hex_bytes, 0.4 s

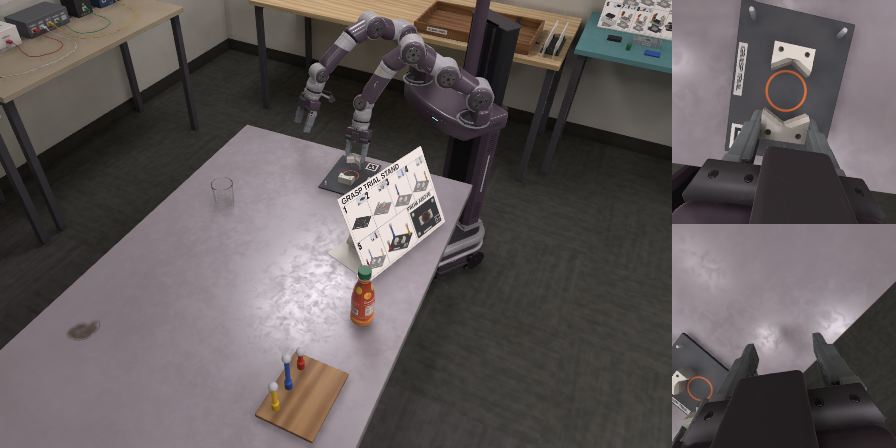R -124 1201 1950, -31 94 -16, -47 0 88, 74. L 92 1275 1821, -13 95 -30, -91 1 41, 55. Base. Camera 1341, 1 67 74, 100 -1 0

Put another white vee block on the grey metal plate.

80080080080080080035A7DB7EE84B7E37EE7F684C800800800
